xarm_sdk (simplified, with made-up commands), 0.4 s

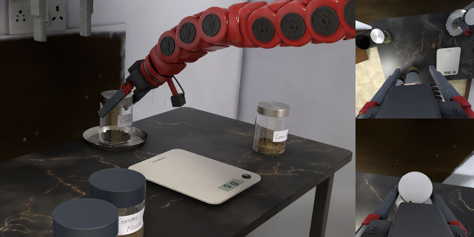R 862 -122 826, 71 4 -71, 6 -100 0, 73. L 696 172 1047, 0 0 -100, 0 -100 0, 80. Camera 39 737 1180, 57 -76 -30, -79 -61 6
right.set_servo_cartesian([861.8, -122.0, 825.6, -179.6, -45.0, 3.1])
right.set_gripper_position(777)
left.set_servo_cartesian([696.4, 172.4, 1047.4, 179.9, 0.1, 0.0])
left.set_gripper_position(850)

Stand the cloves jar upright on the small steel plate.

right.set_servo_cartesian([861.7, -121.9, 826.0, -179.7, -45.0, 3.1])
right.set_gripper_position(850)
left.set_servo_cartesian([696.5, 172.4, 1047.6, 179.9, 0.0, 0.0])
